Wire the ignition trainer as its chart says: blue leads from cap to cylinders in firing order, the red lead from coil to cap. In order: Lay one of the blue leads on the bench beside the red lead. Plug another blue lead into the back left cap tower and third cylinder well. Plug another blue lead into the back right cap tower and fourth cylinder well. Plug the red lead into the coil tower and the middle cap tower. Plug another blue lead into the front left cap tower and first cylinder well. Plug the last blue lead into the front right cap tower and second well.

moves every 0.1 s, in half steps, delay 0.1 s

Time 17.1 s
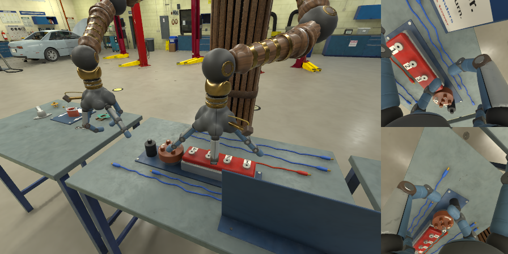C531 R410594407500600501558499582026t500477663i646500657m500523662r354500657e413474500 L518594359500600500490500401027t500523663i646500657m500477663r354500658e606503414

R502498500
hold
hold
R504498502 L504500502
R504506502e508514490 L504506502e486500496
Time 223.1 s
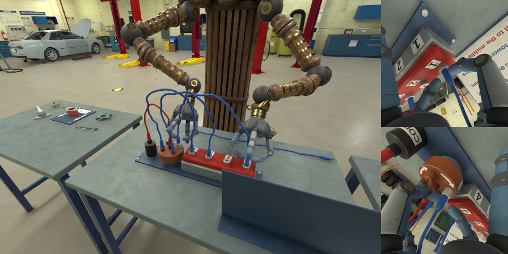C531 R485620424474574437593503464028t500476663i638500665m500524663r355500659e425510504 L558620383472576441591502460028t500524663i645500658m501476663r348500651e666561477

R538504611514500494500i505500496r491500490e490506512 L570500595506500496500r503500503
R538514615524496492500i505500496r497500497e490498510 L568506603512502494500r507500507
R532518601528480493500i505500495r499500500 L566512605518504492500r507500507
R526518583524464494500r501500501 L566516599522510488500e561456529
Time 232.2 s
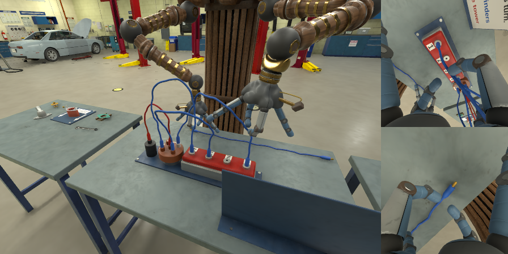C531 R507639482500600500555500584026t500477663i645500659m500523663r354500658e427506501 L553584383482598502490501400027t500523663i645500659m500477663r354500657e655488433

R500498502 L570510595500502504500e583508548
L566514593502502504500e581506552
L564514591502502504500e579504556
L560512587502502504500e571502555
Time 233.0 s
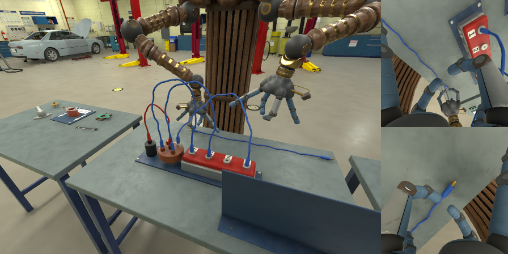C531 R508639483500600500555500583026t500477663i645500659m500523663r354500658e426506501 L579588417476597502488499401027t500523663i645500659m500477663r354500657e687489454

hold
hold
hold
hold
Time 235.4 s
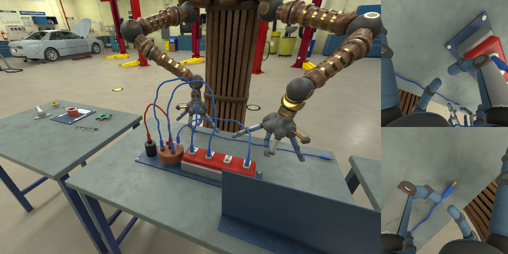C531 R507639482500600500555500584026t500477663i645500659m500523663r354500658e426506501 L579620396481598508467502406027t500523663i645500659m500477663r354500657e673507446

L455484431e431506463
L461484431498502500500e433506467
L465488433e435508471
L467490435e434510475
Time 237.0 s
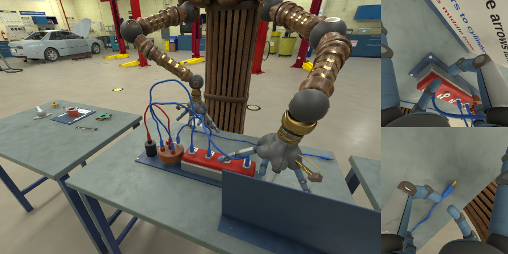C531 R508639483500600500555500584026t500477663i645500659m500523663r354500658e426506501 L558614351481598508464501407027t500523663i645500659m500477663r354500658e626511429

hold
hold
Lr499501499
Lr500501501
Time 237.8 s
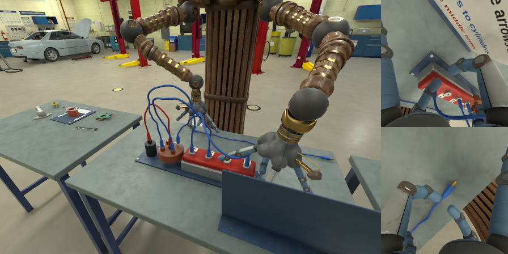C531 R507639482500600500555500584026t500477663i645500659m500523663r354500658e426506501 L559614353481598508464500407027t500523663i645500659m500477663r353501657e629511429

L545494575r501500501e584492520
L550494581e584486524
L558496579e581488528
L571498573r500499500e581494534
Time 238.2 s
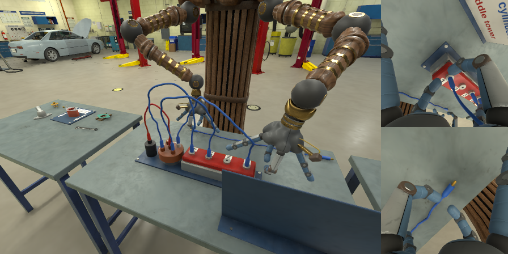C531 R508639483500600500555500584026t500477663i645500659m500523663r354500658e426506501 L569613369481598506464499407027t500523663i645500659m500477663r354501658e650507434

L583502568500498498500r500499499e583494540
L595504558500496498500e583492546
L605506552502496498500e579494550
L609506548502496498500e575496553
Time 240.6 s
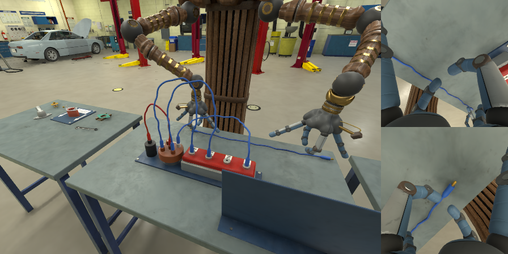C531 R507639482500600500555500584026t500477663i645500659m500523663r354500658e426506501 L621616396483598505470500404027t500523663i645500659m500477663r354500658e695501464

L550512525498496498500
L589524544498494494500e537498547
L609532552498494494500e545496561
L611534552498494492500e541500561
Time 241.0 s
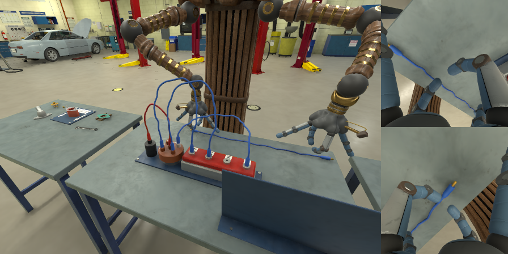C531 R507639482500600500555500584026t500477663i645500659m500523663r354500658e426506501 L635621402486599504473500404027t500523663i645500659m500477663r354500658e700501471

L605540552496494488500e531502551
L599544548496494484500
L577550539496496484500
L551558527498498486500
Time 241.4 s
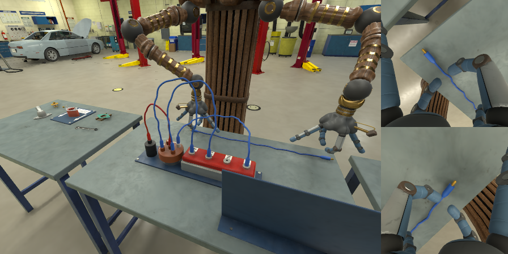C531 R508639483500600500555500583026t500477663i645500659m500523663r354500658e426506501 L658630412495600501477499403027t500523663i645500659m500477663r354500658e709501483

L528544515498498490500
L510522506
L502506504
L498500504
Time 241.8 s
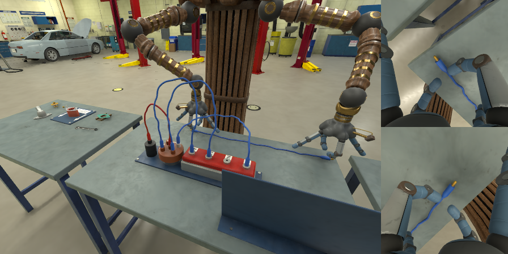C531 R507639482500600500555500583026t500477663i645500659m500523663r354500658e426506501 L664639414500600500478500402027t500523663i645500659m500477663r354500658e709505486

hold
hold
R496508506500498500500 L502506502
R492518508500496500500 L504516500
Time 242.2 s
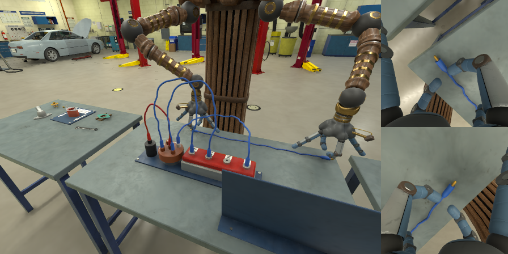C531 R507639483500600500555500584026t500477663i645500659m500523663r354500658e426506501 L664639415500600500478500402027t500523663i645500659m500477663r354500658e709505485

R490528510500496500500e492534518 L504528500
R490534508500496500500e485552530 L504534502502498500500
R494534508e494546522 L502532504
R498528504 L500524502
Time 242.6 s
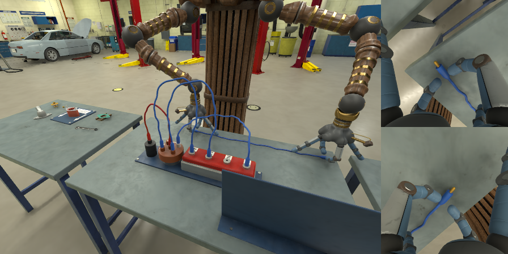C531 R506646484500600500552500585026t500477663i645500659m500523663r354500658e425512505 L665646414500600501479501402027t500523663i645500659m500477663r354500658e707509485

R500518502 L500516502
R502510502 L498510502
R500504502 L500502502
hold
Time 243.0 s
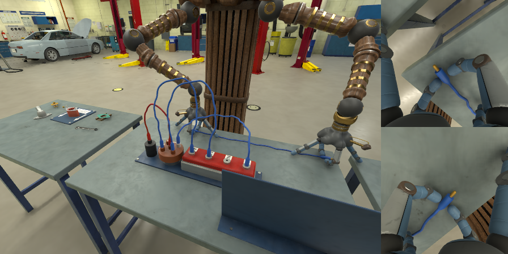C531 R506649484500600500552500585026t500477662i645500659m501523662r354500658e425517506 L665649414500600501479501402026t500523662i645500659m500477663r354500658e706513484

hold
Rt500502501i501500499m499498501 L498500502t500498500m500502500
R500502502t500504501m499496501 Lt500496500m500505500
L498500504
Rt500504501m500496501 L498500504t500496501m500504501
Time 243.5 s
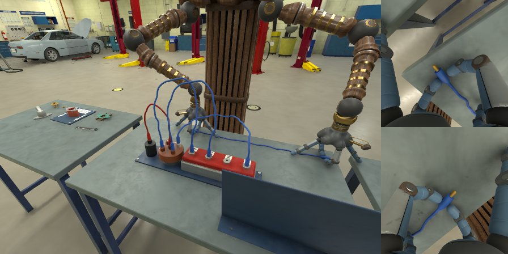C531 R506649484500600500552500585020t500480662i644500659m500520662r354500658e425517506 L665649414500600501479501402020t500520662i645500659m500480662r354500658e706513484

Rt500504500m500496500 Lt500496501m500504501
Rt500504500m500496500 Lt500496501m500504501
R498504502t500500499m500499500 Lt500500499m500501499
Rt500501499i501500499m500497498r502500501 Lt500499497i499500501m500504496r503500502
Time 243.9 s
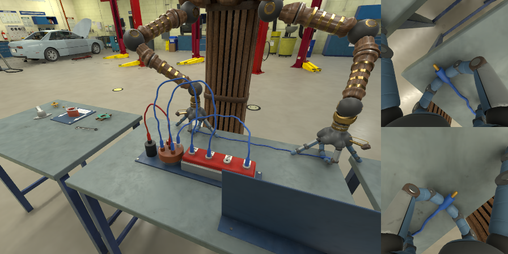C531 R506649484500600500552500585013t500484663i644500660m500517663r354500658e425517506 L665649414500600501479501402013t500516663i645500659m500483663r354500658e706513484

R498502500t500503497i497500502m500493495r505500504 Lt500497496i495500504m500507494r506500505
R498498500500504500500t500507495i494500505m500489492r507500506 L500494502t500493495i492500506m500512491r508500507
R498488502500510502500t500509493i492500506m500486489r508500506 L500484502498496498500t500491494i491500507m500514490r508500506
R500462506500518510500i493500505m500486490r508500506 L498460504492490490500i492500506r508500506
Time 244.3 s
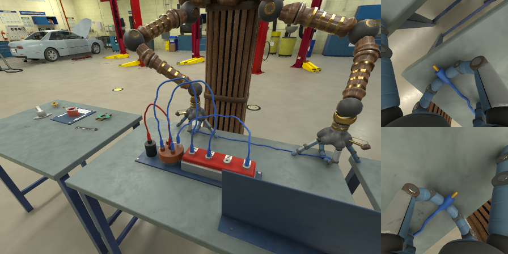C531 R506649484500600500554500584011t500484661i638500664m500515661r359500662e425517506 L665649414500600501480501402012t500516661i639500663m500485661r360500663e706513484

R502440506502522520500t500509494i495500504r508500506 L498440506486486482500i492500506r508500506
R504438504503516532500i498500501r508500505 L500436506481492474500i492500505m501513491r508500505
R502446504507506540500r508500505 L500444504475498470500i492500505r508500505
R500452502505502544500r508500505 L498452502473500467500i493500504r507500504
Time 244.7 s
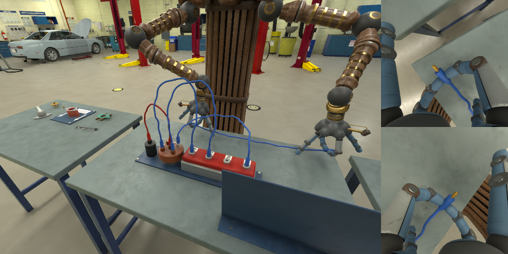C531 R506637485482598503563509577010t500485661i629500671m500515661r369500669e430513500 L665637415516598489486491401011t500516661i629500670m499485661r370500670e709505485

R500456500503500546500i496500502r508500505e603480428 L498456500471500467500i492500504r507500504
R500460500501500546500i494500504r509500505 L496460500467498469500r507500504
R500464498499502546500 L496464500465496469500i494500503
R498468502497506546500i495500503 L498468502465494471500i494500503r504500502
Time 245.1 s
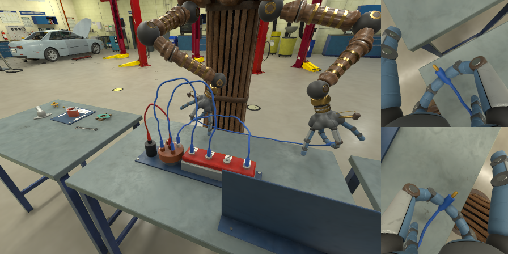C531 R505627484451587505558528576010t500485661i626500673m499515661r379500675e450509486 L666627413537587467483471406011t500516661i621500675m499485661r378500675e709504485

R496470502495508546500i499500500r504500501 L498470500465494471500
R496472500495508544500 L498472498465492471500
R496470498495510542500i499500500r503500501e590510478 L498470496465488473500m500513491r502500501
R494468498493514542500i497500501e598492476 L498466496464484475500
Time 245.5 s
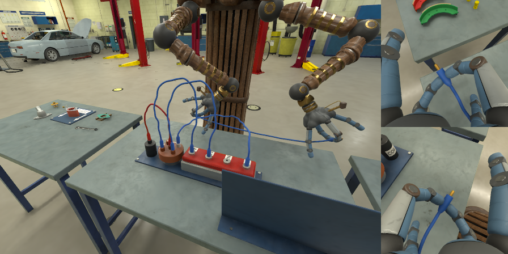C531 R504620483425566507549549572010t500485661i623500674m500515661r384500676e470511478 L666620412555566449480451415011t500515661i616500677m500485660r381500676e706513483

R494466498491516540500i496500502m500486490e588490482 L500468496468484477500
R496476498493512528500i496500502e558498491 L502478498478488482500
R496488500498506514500i496500502e524506498 L500488500488492488500
Re508506500 L500494502494496494500
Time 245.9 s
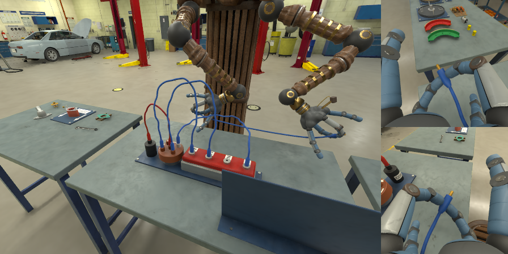C531 R503614482412546512542563565010t500485661i619500676m500515661r385500677e487510475 L666614410568547443481437425011t500515661i616500677m501485660r382500677e700522480

hold
R496500504500500500500
hold
hold
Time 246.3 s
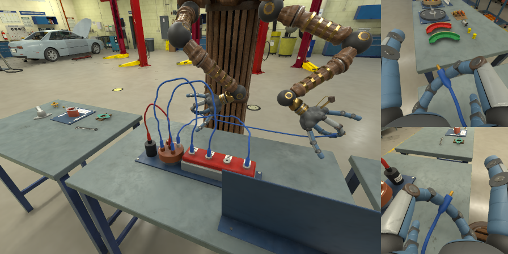C531 R502613483412545512542564565010t500485661i617500677m500515661r385500677e488511475 L666613410569545443480436426011t500515661i616500677m501485660r382500677e699523479

hold
L500498502
hold
hold
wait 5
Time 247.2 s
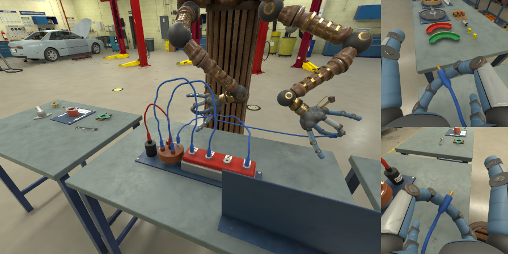C531 R502613483412545512542564565010t500485661i617500677m500515661r385500677e488511475 L666613410569545443480436425011t500515660i616500677m501485660r382500677e699523479

hold
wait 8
Rt500511493m500483488r499500500 Lt500490493m499516488
Rt500513490m500479484 L498496502t500487491m499520484
R496498506496500496500t500514490i499500500m500479483 L494492504498500506500t500487490m499521483
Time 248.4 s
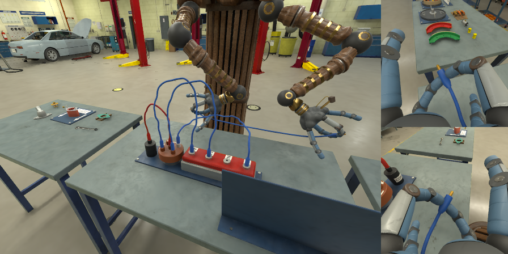C531 R502613483412545512542564565010t500485661i617500677m500515661r384500677e488511475 L666613410569545443480437425010t500515660i616500677m500485660r382500677e699523479

R494498508488498490500t500514489m500478482r501500500 L490488508494502514500
R490498514478496482500 L486482514489502528500
R484498518470494475500 L478476520487502542500
R482498518469494469500 L472470521485502548500
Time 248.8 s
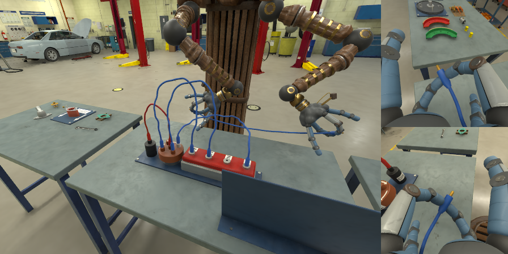C531 R501614484417555504547567558010t500486661i616500677m500515661r385500677e483508475 L663611412561552440490430429010t500515660i616500677m500485660r382500677e703521484

R480498516469494467500e430458509 L470470521485502548500
R478498514469494467500 L464468517487500548500
R478498510469494465500 L460466515489498550500e531472563
R476498506469496465500 L456466513489496550500e525452532
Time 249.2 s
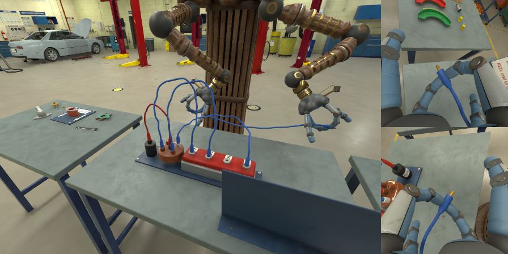C531 R497614486432572485561566544010t500486661i616500677m501515661r385500677e468500477 L655605415540564435517425436010t500515660i616500677m500485660r382500677e712517500

R474496502469498465500 L450464509489494548500e522440510
R470496495469500465500 L444464507493492548500e512442496
R468496491469502463500 L438462503495490550500e508444488
R466496485469502463500 L432462497497488550500e502462486
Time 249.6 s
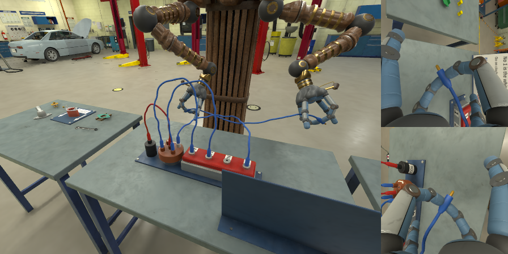C531 R492614484453581465577557530010t500486661i616500677m501515661r385500677e449494484 L644598417519571432547433443010t500515660i616500677m500485660r382500677e716506505

R464496479469502463500 L428460493499486548500e500498500
R463496471469504461500 L420458488499486546500e498526506
R459494467471506461500 L414458486501486546500e492514482
R457492463473504461500e390496610 L410458482503488544500e487500460
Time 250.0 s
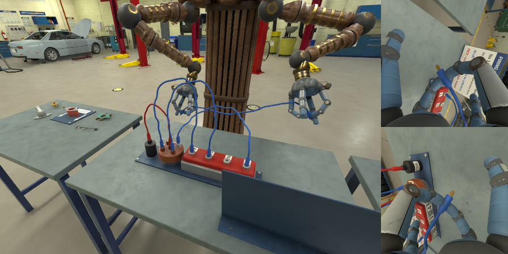C531 R485613478475581447591538515010t500486661i616500677m501515661r385500677e427490498 L626589414500574432574455451010t500515660i616500677m500485660r382500677e717505504

R457492457473504461500e394506624 L404460480505488542500e481520458
R457490453475504464500 L394458482505488540500e473544455
R459486451477504468500 L388458484505490536500
R465482451482502476500e444512599 L382462488503494528500
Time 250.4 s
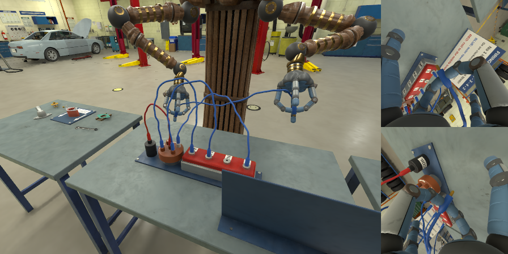C531 R477611468494574433599514507010t500486661i616500677m501515661r385500677e406490522 L604580410483574435589483458010t500515660i616500677m500485660r382500677e712509495

R471480451486500484500e452530599 L378466496502496520500
R477476454490500488500e466528579 L376468502502498514500
R483476460492500492500e481512546 L376470506500498510500
R490482474e496500512 L376472508500500506500
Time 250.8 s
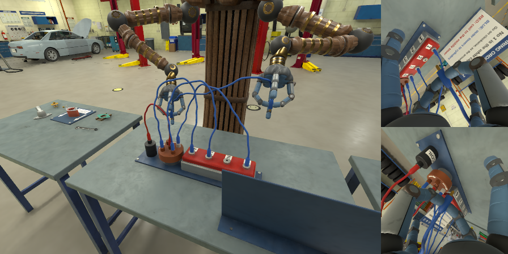C531 R472606457502568427600502505010t500486661i616500677m501515661r385500677e396494541 L577573409475573436592497460010t500515660i616500677m500485660r382500677e699522477

R494490484e500498500 L378474508
R493488464498500498500e504488486 L384480494500500502500
R489482434498500496500 L390486474502500502500
R493488436 L411496446506500500500e405514442
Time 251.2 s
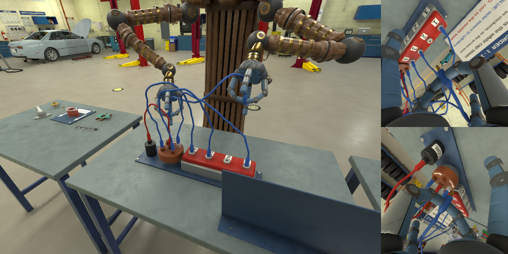C531 R470603449503567426600501505010t500486661i616500677m501515661r385500677e396492542 L550569408474573437592499461010t500515660i616500677m500485660r382500677e675529456

R501502460502500498500 L431508423508500498500e421508456
R505520462504500500500 L452526421506500496500
R505536448 L465540433504502498500
R505532456502500500500 L483564456502502500500
